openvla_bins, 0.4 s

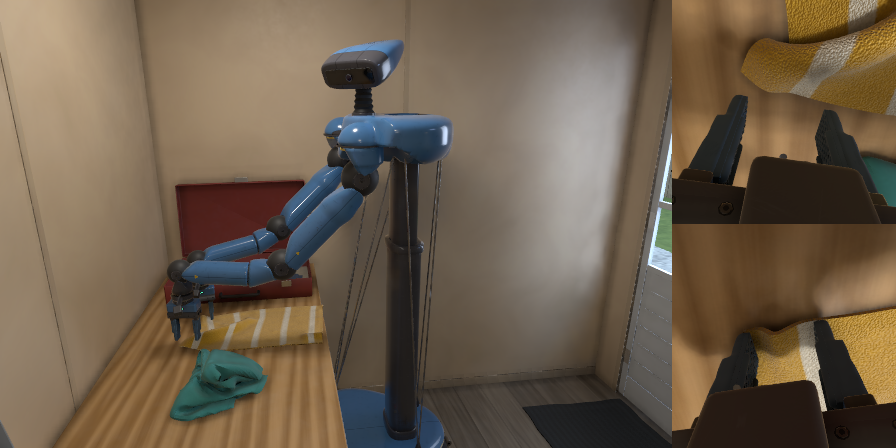R -494 346 1645, 2 96 27, 95 -10 28, 47. L -483 363 1434, 2 96 27, 100 -1 -4, 56. Base. Camera 785, -2 -96 -27

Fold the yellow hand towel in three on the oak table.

128 128 128 128 128 128 74 128 128 128 128 128 128 152 128 128 128
